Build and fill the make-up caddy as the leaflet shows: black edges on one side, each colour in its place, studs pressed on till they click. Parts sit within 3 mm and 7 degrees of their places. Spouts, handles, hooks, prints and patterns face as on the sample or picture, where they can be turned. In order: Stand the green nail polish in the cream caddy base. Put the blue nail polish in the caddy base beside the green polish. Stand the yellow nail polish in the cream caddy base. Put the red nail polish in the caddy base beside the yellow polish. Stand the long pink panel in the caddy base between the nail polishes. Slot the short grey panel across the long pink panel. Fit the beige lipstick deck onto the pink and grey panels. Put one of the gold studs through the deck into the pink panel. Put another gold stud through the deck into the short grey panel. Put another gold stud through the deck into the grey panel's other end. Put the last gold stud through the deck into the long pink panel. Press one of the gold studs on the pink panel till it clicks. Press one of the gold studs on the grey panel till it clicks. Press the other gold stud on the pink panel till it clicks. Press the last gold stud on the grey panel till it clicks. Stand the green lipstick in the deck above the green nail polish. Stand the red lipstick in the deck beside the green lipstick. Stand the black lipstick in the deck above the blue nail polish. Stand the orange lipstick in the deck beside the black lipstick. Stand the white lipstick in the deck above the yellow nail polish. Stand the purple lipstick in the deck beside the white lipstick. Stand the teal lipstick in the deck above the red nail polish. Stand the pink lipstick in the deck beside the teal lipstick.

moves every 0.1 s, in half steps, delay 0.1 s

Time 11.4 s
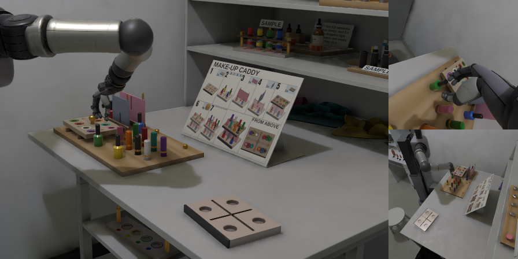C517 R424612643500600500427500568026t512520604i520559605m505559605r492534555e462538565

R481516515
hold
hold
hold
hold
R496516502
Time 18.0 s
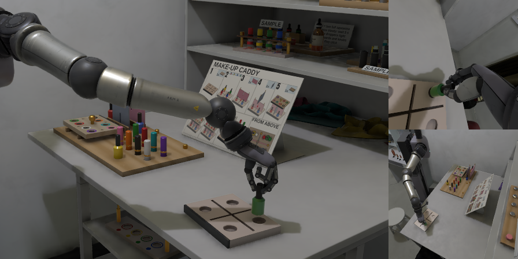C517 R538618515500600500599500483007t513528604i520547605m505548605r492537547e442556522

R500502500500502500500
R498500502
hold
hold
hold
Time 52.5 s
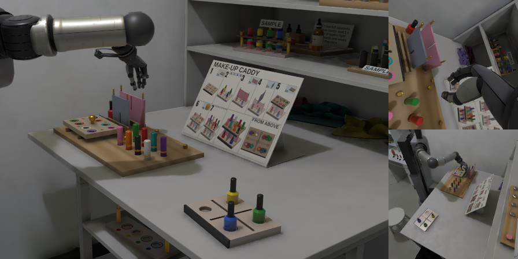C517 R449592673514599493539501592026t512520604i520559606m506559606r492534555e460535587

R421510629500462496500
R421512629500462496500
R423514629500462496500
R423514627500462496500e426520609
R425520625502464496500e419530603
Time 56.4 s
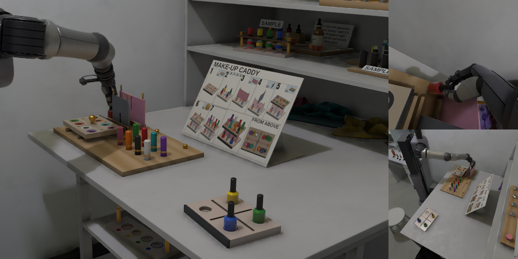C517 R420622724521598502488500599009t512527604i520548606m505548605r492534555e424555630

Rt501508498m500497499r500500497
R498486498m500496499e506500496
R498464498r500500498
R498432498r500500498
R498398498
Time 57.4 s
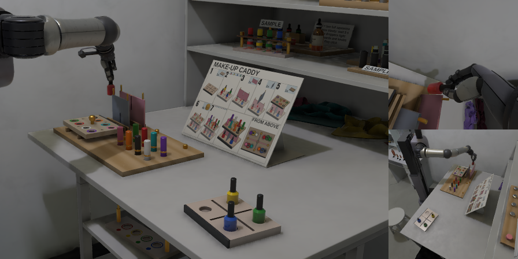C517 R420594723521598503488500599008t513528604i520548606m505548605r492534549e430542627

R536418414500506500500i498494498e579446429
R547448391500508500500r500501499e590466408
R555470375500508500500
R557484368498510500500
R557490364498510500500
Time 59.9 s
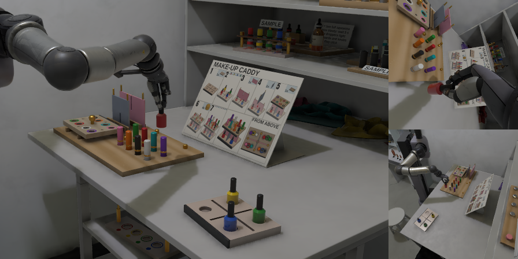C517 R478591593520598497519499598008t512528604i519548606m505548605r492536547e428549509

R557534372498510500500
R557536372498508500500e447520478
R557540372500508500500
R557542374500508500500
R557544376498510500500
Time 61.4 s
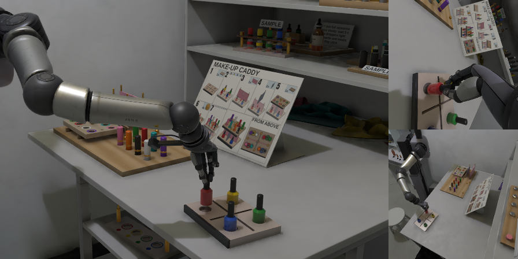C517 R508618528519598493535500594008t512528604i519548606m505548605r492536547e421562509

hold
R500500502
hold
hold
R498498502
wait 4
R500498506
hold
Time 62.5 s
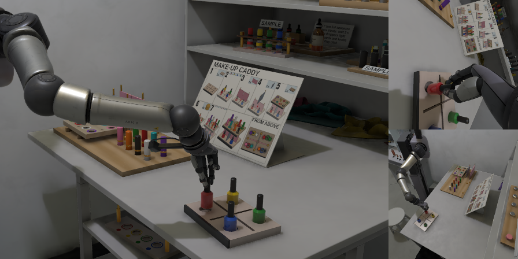C517 R508619528519598493535500594008t512528604i519548606m505548605r492536547e421562509

hold
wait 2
R498500504502500500500
R494504504504500500500
R492508505506500500500
R494510504
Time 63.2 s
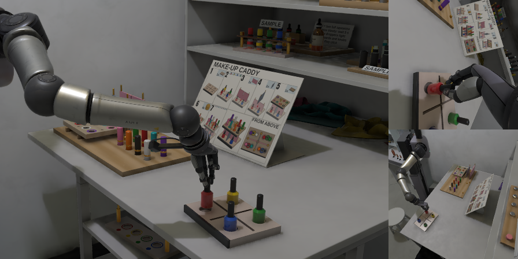C517 R507619529519598494535499594008t512528604i519548606m505548605r492536547e421563509

R496512504504500500500
R498514504
R498514504
R498512502
R498510502
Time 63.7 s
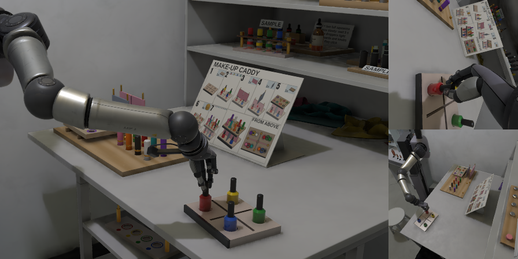C517 R507622529519598496535497594008t512528604i519548606m505548605r492536547e421565509

hold
hold
hold
R500496502t499509497i500495498m500496498
Rt500504499i500498499m500498499
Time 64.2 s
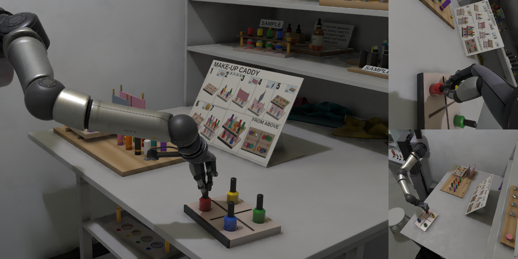C517 R507623529519598496535497594008t512528604i520548606m505548605r492536547e421565510

Rt500499500i500501500m500501500
Rt501498500i499502500m500502500
Rt501497500i499503500m500503500
Rt500496500i500504500m500504500
Rt500495500i500507500m500507500r500499503
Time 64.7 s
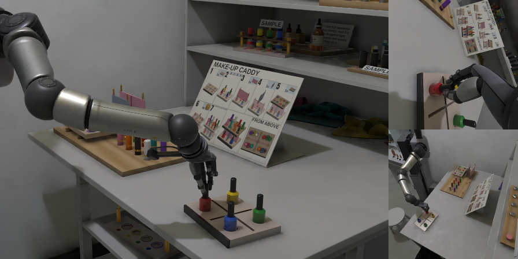C517 R507623529519598496535497594013t512525604i519550605m505551606r492536547e421565510

Rt500497500r500499504
Rt500499500r500499504
R498482502m500501500r500499505
R498464504t500503501i500498500m500498500r500499505
R493448516t501504500m500497499
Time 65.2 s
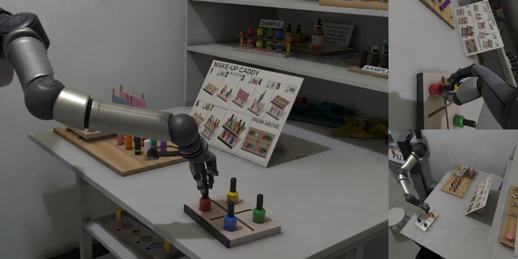C517 R507622529519598496535497594023t512521604i519556605m505557606r492534553e420564509

R488442535500502500500t500502500m500498500e487480485
R477442567500506502500e479478483
R467446596502510504500
R460450620502510504500
R455456631502512504500
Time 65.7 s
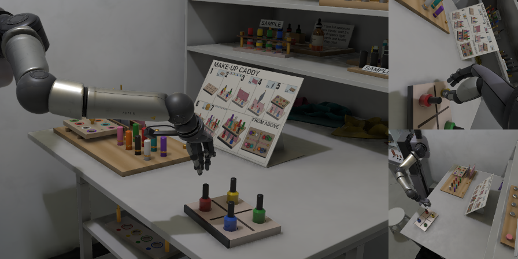C517 R503611539518598496538497592018t512524604i519554605m505555606r492534556e417558505

R453460635502512504500e501468492
R453462637504512502500
R453464637504512502500
R453464637504512504500
R453468637504512504500e547478517
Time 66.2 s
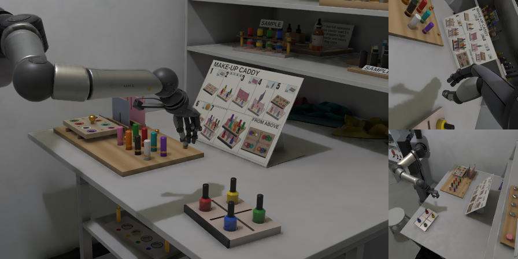C517 R494603566516599495546497589018t512524604i519554605m505555606r492534556e419551505

R451472639504512504500e554492526
R451474639504512504500e564498534
R451476639504512504500
R451476639504514504500
R451476637504514502500
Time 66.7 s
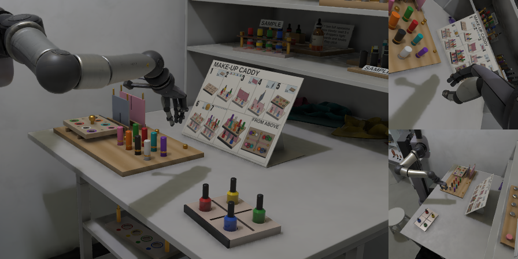C517 R485598594512599496553497585018t512524604i519554605m505555606r492534556e433550512

R451478637504514502500
R451482637504514502500
R449486639504512502500
R449488639504512502500
R449490639504512504500
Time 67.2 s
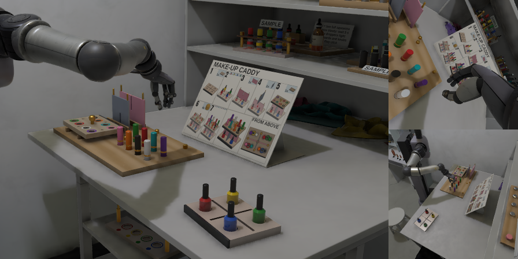C517 R475595622510599497560496580018t512524604i519554605m505555606r492534556e452544532

R449492637504514504500
R447494637504514502500
R447496637504512502500
R445498639504512502500
R445500639504512502500e503474657
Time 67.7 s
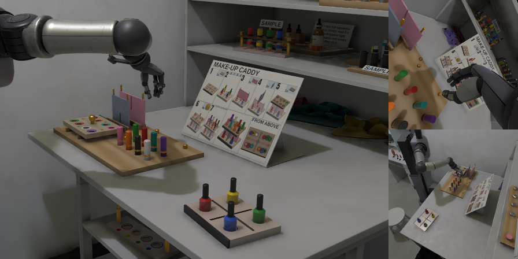C517 R465593649507600498567496574018t512524604i519554605m505555606r492534556e462535563

R445504639504512502500e490484654
R443506636504512502500e476496653
R443510636506512502500
R443510634506512502500
R443512634506512502500
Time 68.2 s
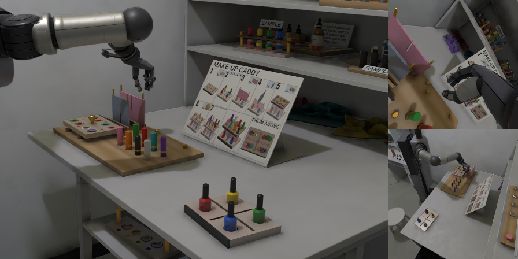C517 R455595677505600500574496567018t512524604i519554605m505555606r492534556e457533594

R443514634504512502500
R445520627504512502500e422528621
R450528617504510502500e419538605
R462534586504508500500
R476536553
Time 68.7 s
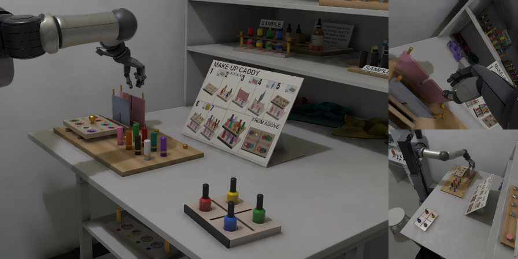C517 R444599703503600502579496561018t512524604i519554605m505555606r492534556e442538618

R488528525
R495518510
hold
hold
hold
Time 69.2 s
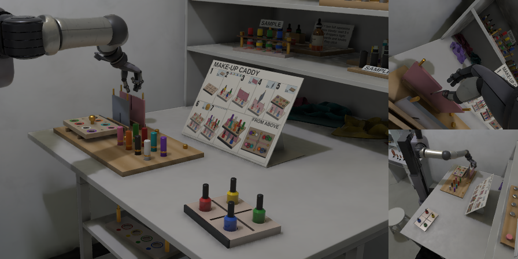C517 R442604708504600503580495560018t512524604i519554605m505555606r492534556e438541621

hold
hold
hold
R496498496
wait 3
R498514498
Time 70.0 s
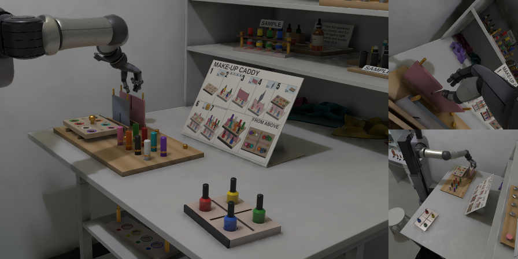C517 R442604708504600503580495560018t512524604i519554605m505555606r492534556e439541621

R498530496t500502500i500498500m500498500
R496542496t501505499i500497499m500497499
R496542498t500502500i500497500m500496500
R496532500t500504500i500495500m500495500
Rm500495500
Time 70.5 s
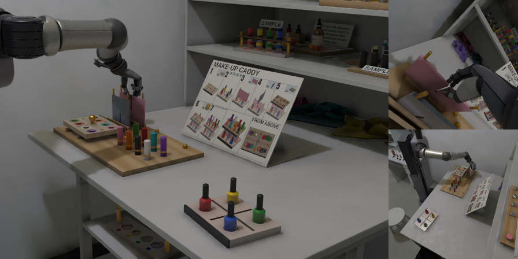C517 R442611707504600503580495560011t513527604i520551605m505551605r492534556e438544622

R498508500t500503500i500495500m500494500
Rt500504500i500495500m500494500
Rt500504500i500495500m500495500
Rt500501500i500496500m500499499
Rt501507497i499497498m499496497r500500499
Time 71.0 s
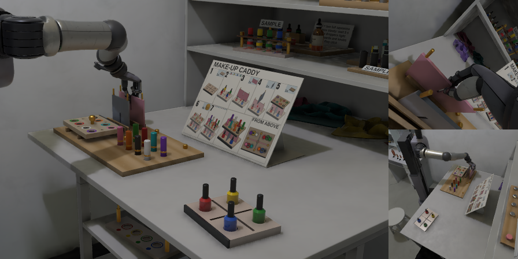C517 R442612708504600503580495560003t513530605i520545606m506545606r492534556e437544622

Rt501514494i499495497m499493496r500500497
Rt502520492i498493496m499491496
Rt502518493m499491496
R498488498i498492496r500500498
R498472498m500491495r500500498
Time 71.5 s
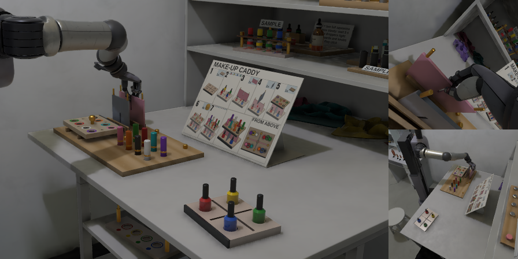C517 R442612708504600503580495560000t512532604i519544605m504544605r492534552e438544622

R498446498r500500498e511478493
R498414500i499492497r500500498e515466489
R498390494
R503374486r500500498
R510378471
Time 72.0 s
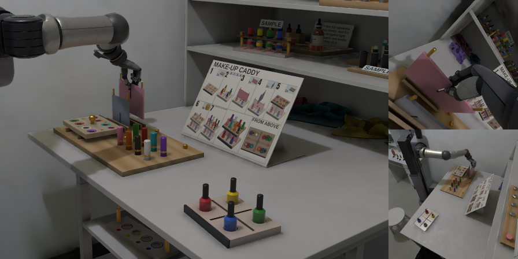C517 R442596707504600503580495560000t513532604i520544605m507544605r492534550e441537619

R517390449500502500500
R529410424r500501499e553454427
R541430401e562466406
R548444383500502500500e566476388
R553452373e562482376
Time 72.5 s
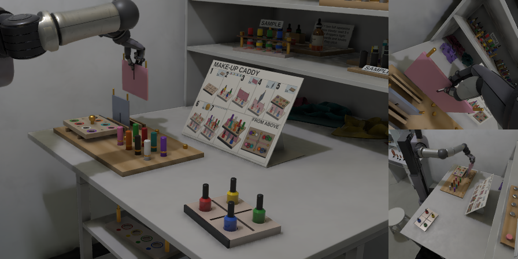C517 R449579692504600503581495559000t513532604i520544605m507544605r492535548e451527604

R553458367498504500500r500501499e555490369
R553462365
R553468365
R555474363500502502500
R555482363500502502500
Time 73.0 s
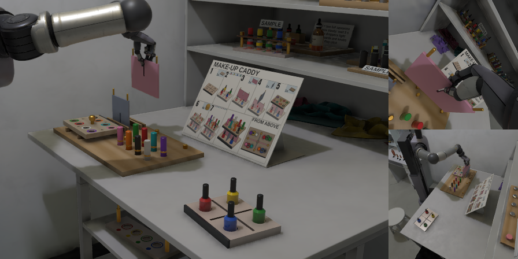C517 R461572665504600503582495558000t513532604i520544605m507544605r492536547e460527577

R555490363
R555498363498504500500
R555504363
R555508365
R555508365500502500500
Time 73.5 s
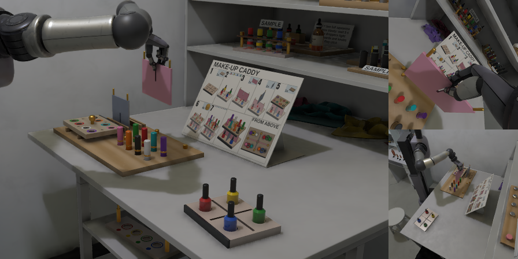C517 R473571637504600503583495556000t513532604i520544605m507544605r492536547e459535547

R555510365
R557512366500504500500
R557516366e427560397
R557518366498504500500
R557522366
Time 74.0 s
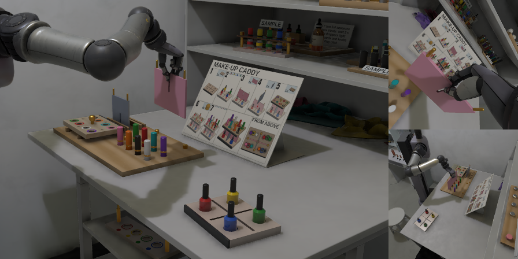C517 R483574613503600503584495555000t513532604i520544605m507544605r492536547e449547528

R557524366
R555526365500504500500
R555526365
R557526368
R557528368498502498500
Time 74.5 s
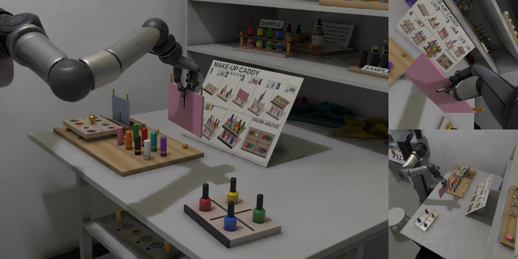C517 R497580582503600503585496553000t513532604i520544605m507544605r492536547e430557512

R557532370498502498500
R555534369t502518492i498493497e463520485
R555538369500504500500
R555540371
R555542371
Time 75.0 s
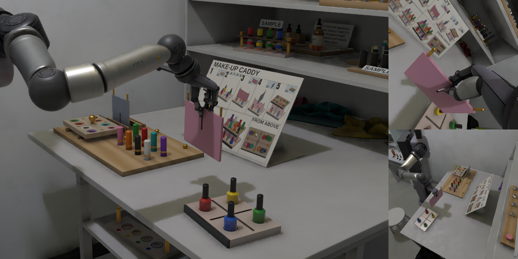C517 R508587556503600503586495551000t514532604i520545605m507544605r492536547e423560509

R555542371498502500500
R555544373498504498500e513510511
R555548375e527512518
R548554389
R538562408498502500500
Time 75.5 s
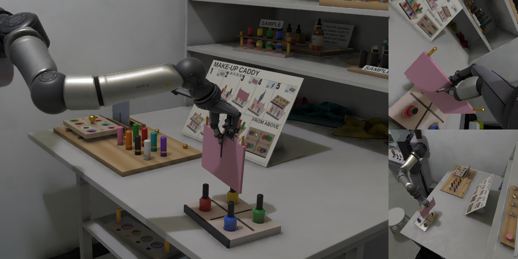C517 R520597530504600503586495550000t514532604i520545605m507544605r492536547e425562511

R526562438
R514556465
R505540484
R502524496
hold
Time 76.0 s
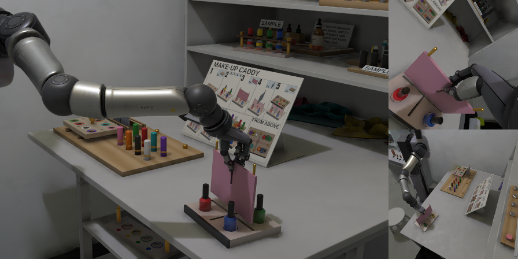C517 R523608521504600502587496550000t514532604i520545605m507544605r492536547e429564514

hold
hold
R498498502
hold
hold
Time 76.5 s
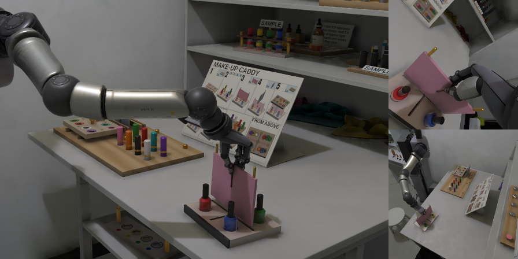C517 R523608521504600502587496549000t514532604i520545605m507544605r492536547e429564514

hold
hold
R498498506t502517493m498490495
hold
hold
hold
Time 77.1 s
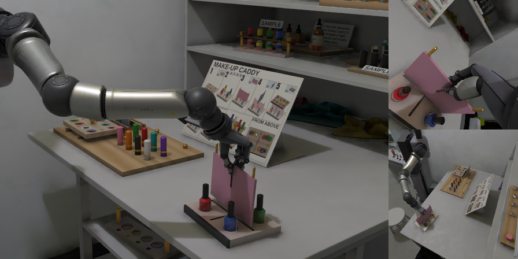C517 R523608522504600502587496549000t514532604i520545605m508544605r492536547e429564514

hold
hold
hold
hold
R500500502498498498500
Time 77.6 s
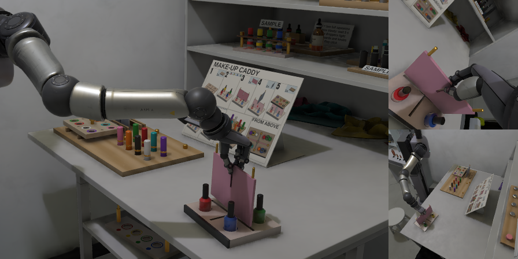C517 R523608522504600502587496549000t514532604i520545605m508544605r492536547e429564514

R500504502498496496500
R498508502498494494500
R498508502498494494500
Ri498493497m497490494
R498502504498496496500
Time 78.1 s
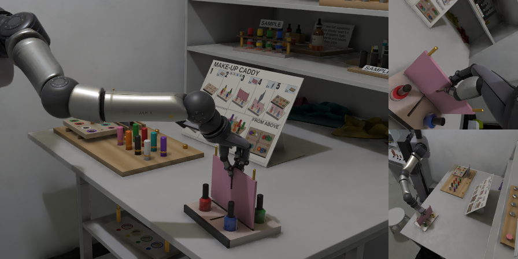C517 R523610521507600501585493552000t514532604i520545605m508544605r492536547e428565514

hold
hold
hold
hold
R500500500500496500500
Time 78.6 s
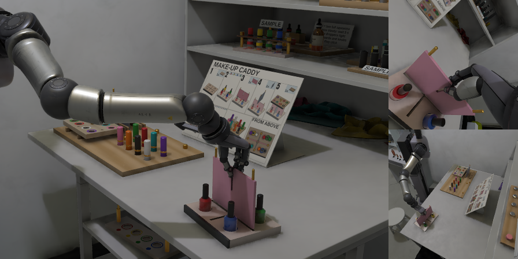C517 R523610522508600501584493553000t514532604i520545605m507544605r492536547e428565514

R500502500500494502500
R500508500
R500510502
R498508504
hold
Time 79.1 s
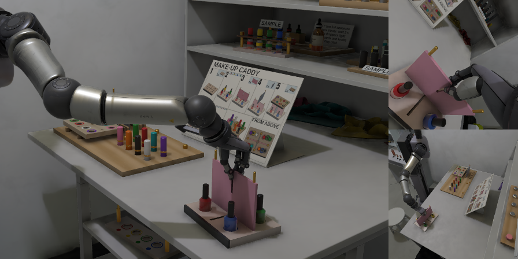C517 R523612521507600501583493555000t514532604i520545605m507544605r492536547e429566515

hold
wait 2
R500500502
R500504502
R500508502
R498510502500498500500
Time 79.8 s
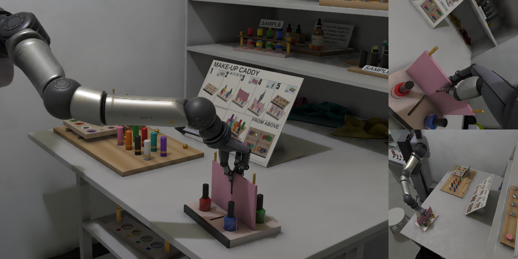C517 R523613521507600501583493555000t514532604i520545605m507544605r492536547e429566515

R498508502
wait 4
Rt501515494i499495498
Rt500506498i499498499m499496498
R498498502t500499500i500501500m500501500
Rt500498500i500502500m500502500
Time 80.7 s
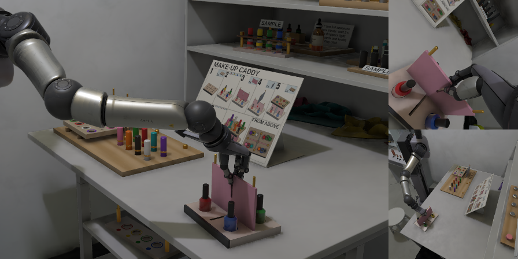C517 R523615521507600502583493556000t514532604i520545605m507544605r492536547e429566515

Rt500497500i500503500m500503500
Rt500496500i500504500m501504500
Rt499489500i500510500m501513500r500499503
Rt499491500i500510500m499512500r500498505
Rt499494500m499509500r500498506
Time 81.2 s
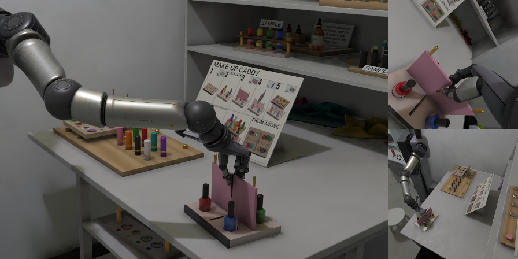C517 R523615521507600501583493556011t514526604i520551605m508550605r492535548e429566515

Rm498503500r500499505
R500496504m498501500
R500478504r500500502e500498500
R498456506t499503500i500497500m499497500e498494496
R491436517t500504500i500499500m500498500
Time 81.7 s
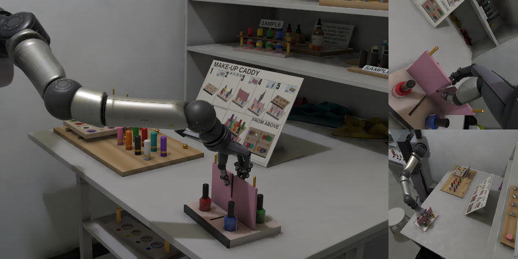C517 R523613521507600501582493556026t513520604i520558605m505559605r492533555e429566515

R484424535t500501500i500499500
R471426566t500503500i500499500m500498500
R459436597t501510498i499494499m500495498r500501498e470488476
R450450619t500501500i499500500m500499500r500500501e469494480
R445460631500498502500t500507498i499496499m500496499r500500499e477496486
